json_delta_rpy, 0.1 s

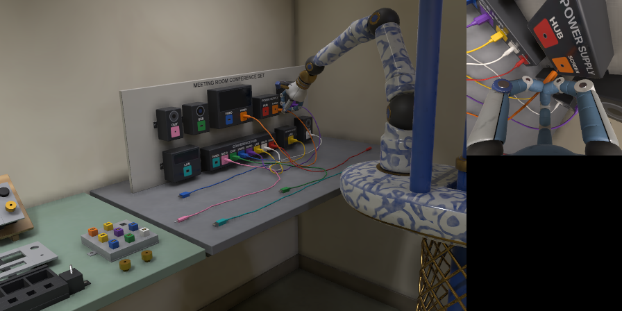R 682 -181 201, 66 -4 -75, 31 -89 32, 1, tips 0 -9 134, 4 3 130, -8 7 134. Base. Camera -556 1262 526, 71 -65 -26, -69 -73 -5

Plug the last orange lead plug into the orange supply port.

{"arm": {"position": {"x": 2.8, "y": 0.5, "z": 0.8}, "rotation": {"roll": -0.2, "pitch": -0.7, "yaw": 0.2}}}
